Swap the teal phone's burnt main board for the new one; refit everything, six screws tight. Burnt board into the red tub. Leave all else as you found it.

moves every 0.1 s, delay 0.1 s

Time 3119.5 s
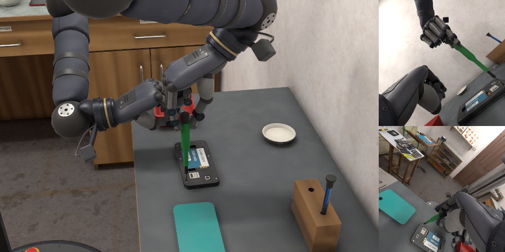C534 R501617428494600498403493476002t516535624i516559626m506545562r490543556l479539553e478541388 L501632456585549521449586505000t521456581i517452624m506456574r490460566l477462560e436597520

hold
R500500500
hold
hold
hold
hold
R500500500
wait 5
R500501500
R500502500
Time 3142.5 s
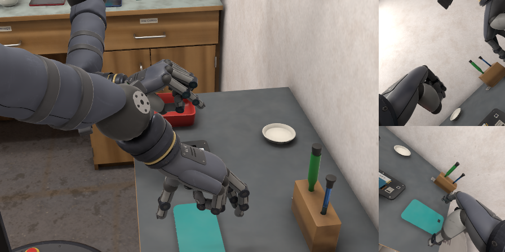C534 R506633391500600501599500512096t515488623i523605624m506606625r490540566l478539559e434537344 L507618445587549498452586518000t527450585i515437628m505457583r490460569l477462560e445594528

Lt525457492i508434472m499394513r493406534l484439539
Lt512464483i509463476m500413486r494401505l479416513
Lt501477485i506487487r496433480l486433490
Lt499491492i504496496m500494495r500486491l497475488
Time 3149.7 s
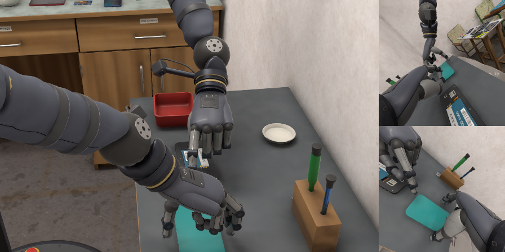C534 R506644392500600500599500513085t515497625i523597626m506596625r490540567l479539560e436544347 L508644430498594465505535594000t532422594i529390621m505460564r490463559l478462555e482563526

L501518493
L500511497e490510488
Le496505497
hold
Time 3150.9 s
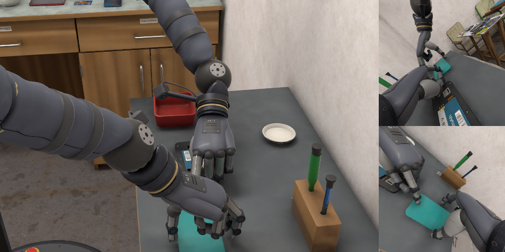C534 R507647392500600500599500513076t515502625i524595626m506593625r490540565l479539559e437546348 L509653426498594465505535594000t532422594i529390621m505460564r490463559l478462555e475571515

R500504501t500504500i500499500m500498500r500501500l500500499 L499503500e497502496
R500503500t500494499i500502499m500504500r500500501l500500501
R500501500
hold
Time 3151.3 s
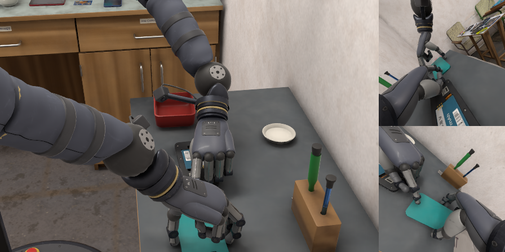C534 R507649392500600501599500512077t515502625i524594626m506593625r490540566l478539559e437548349 L509654426498594465505535594000t532421594i529390621m505460564r490463559l478462555e473572514

Lt501501500
hold
R501500500500497500500
R502500500500495500500 Lt500501501
hold
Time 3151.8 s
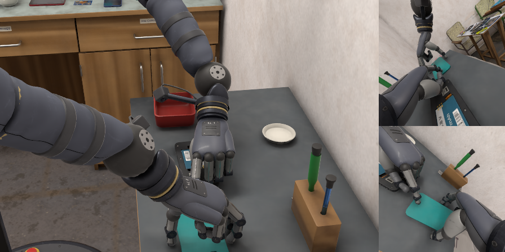C534 R507649392500600501599500514079t515500625i524594626m506594625r490540566l478539560e437547349 L509654426498594465505535594000t533422594i529390621m505460564r490463559l478462555e473572514

hold
hold
Rt500507500i500492500m500492500 Lt500501502
Rt500511500i500489500m500488500
Ri500489500
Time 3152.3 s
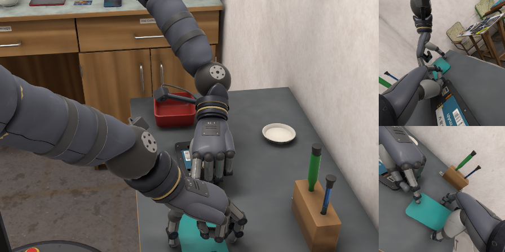C534 R507649392500600501599500517077t515501625i524593626m506593625r490540566l478539560e438547349 L509654426498594465505535594000t533422594i529390621m505460564r490463559l478462555e473572514

Rt500503500i500501500m500500499l501500499
Rt500508500i499500500m500500499r500500497l501500497
R500500500500499500500t500511500i500499500m500499499
Rt500511500i500495500m500495500r500500497
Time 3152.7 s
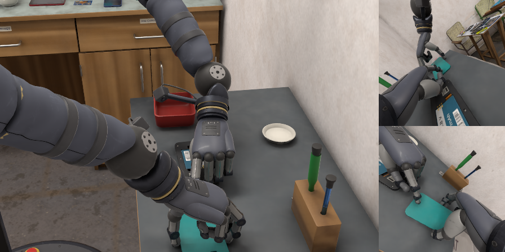C534 R507649392500600501599500517069t515505624i523589625m506589625r490540565l479539558e438547349 L509654426498594465505535594000t533422595i529390621m505460564r490463559l478462555e473572514

Ri500493500m500493500r500500497l501500498
Rr500500497l501500498 Lt499501501
Rt501510500l501500498
Rr500500497l500500498
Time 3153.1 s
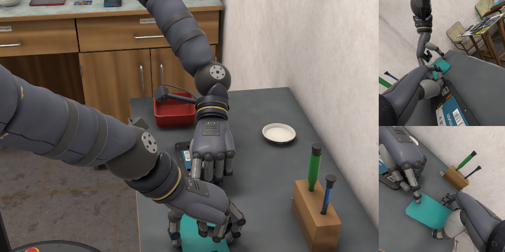C534 R507649392500600501598500518067t515506624i524588625m506588625r490540561l479539555e438547349 L509654426498594465505535594000t533422595i529390621m505460564r490463559l478462555e473572514

hold
Rr500501497l500500498
Lt500501501
hold
Rr499501499l500501499
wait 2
Rr500501499l500501499 L500496500
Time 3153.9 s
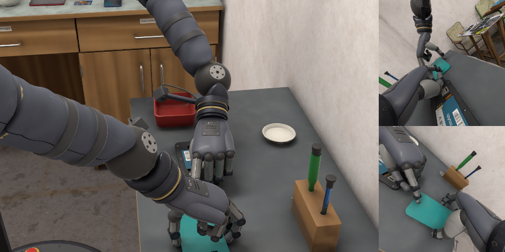C534 R507649392500600501598500518067t515506624i524588625m506588625r490541557l479540552e438547349 L509654426498594465505535594000t532422594i529390621m505460564r490463559l478462555e473572514

L500491500
L501484500
L501482501t500499499
L499487500
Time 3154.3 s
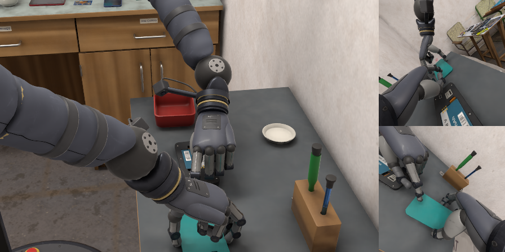C534 R508649392500600501598500518067t515506624i524588625m506588625r490542556l478541551e438547349 L509650426499594465505535594000t532423595i529390621m505460564r490463559l478462555e476570517

L499495500
hold
hold
R500499501
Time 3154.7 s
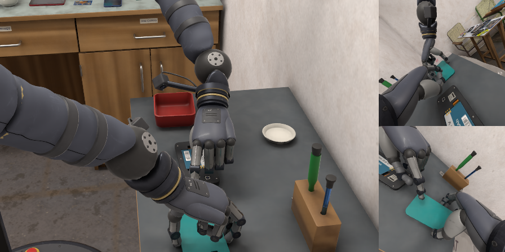C534 R508649392500600501598500518067t515506624i524588625m506588625r490542556l478541551e438547349 L509648426498594465505535594000t532422594i529390621m505460564r490463559l478462555e478568520

hold
R500498500
R499498500
R499497500
